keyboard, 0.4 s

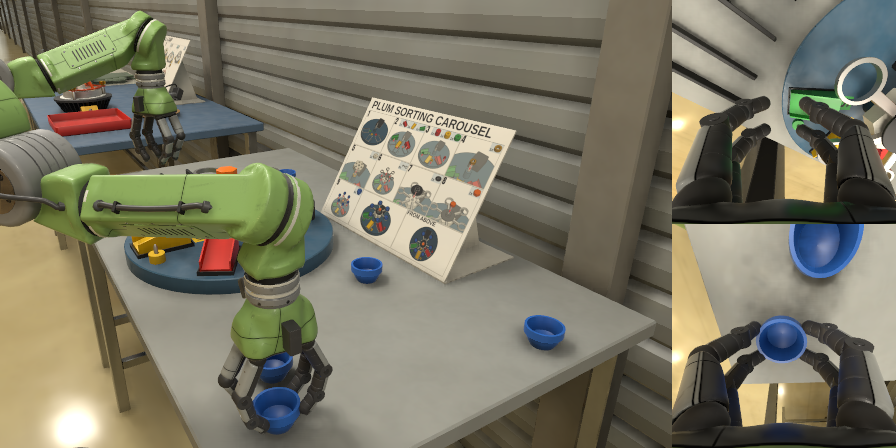R -70 451 523, 0 100 1, 85 0 52, 44, tips 19 -32 146, 18 28 146, -18 25 145, -18 -29 146. L -394 326 1187, 0 100 0, 89 0 -46, 31, tips 19 24 147, 18 -23 146, -18 -24 147, -18 23 147. Base. Camera 489, 0 39 92, 100 0 0

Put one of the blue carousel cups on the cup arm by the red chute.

R> r33 s1 x16 thumb 0 2 0 index 0 -2 -1 middle 0 -2 -1 ring 0 2 -1
